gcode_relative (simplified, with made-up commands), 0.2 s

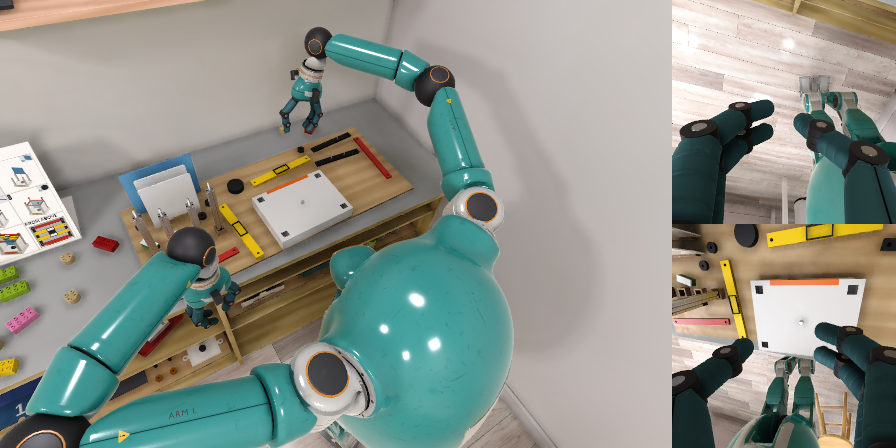R 566 -251 308, 6 25 -97, -20 -94 -26, 52, tips 0 -35 145, 12 34 147, -12 34 147. L 298 237 250, -1 -1 -100, -10 -100 1, 16, tips 0 17 145, 12 -16 147, -12 -17 146. Base. Camera -63 355 1001, 36 -49 -79, -74 -67 8

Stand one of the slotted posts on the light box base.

T1 G91 G1 X0.0 Y0.0 Z0.0 A0.0 B0.0 C0.0 S52.5
T2 G91 G1 X0.0 Y0.0 Z0.0 A0.0 B0.0 C0.0 S16.7
M100 (base) 1.7 32.2 0.5
